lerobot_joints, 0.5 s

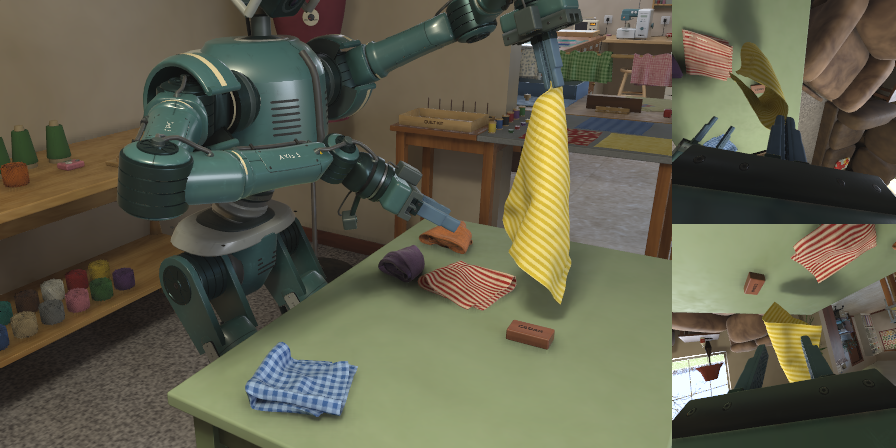R joints 83 55 -96 134 28 -46 64, 450 -65 1001, 66 55 -51, -64 77 0, 47. L joints 114 17 -82 69 -86 94 131, 566 57 1211, 35 -11 -93, 91 -20 36, 2. Torso joints 389. Base. Camera 849 -977 1362, -52 78 -35, 83 55 -2
{"right_j1.pos": 82.7, "right_j2.pos": 54.7, "right_j3.pos": -95.6, "right_j4.pos": 134.3, "right_j5.pos": 27.7, "right_j6.pos": -45.6, "right_j7.pos": 64.4, "right_grip.pos": 42, "left_j1.pos": 113.8, "left_j2.pos": 17.1, "left_j3.pos": -82.0, "left_j4.pos": 68.8, "left_j5.pos": -86.2, "left_j6.pos": 94.4, "left_j7.pos": 130.7, "left_grip.pos": 2, "t1.pos": 389.5, "forward.pos": 0.0, "left.pos": 0.0, "turn_left.pos": 0.0}

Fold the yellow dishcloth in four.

{"right_j1.pos": 77.9, "right_j2.pos": 34.4, "right_j3.pos": -93.4, "right_j4.pos": 130.7, "right_j5.pos": 15.2, "right_j6.pos": -76.7, "right_j7.pos": 83.2, "right_grip.pos": 43, "left_j1.pos": 115.1, "left_j2.pos": 10.5, "left_j3.pos": -85.5, "left_j4.pos": 59.0, "left_j5.pos": -89.5, "left_j6.pos": 95.8, "left_j7.pos": 142.8, "left_grip.pos": 0, "t1.pos": 388.3, "forward.pos": 0.0, "left.pos": -0.2, "turn_left.pos": 0.0}
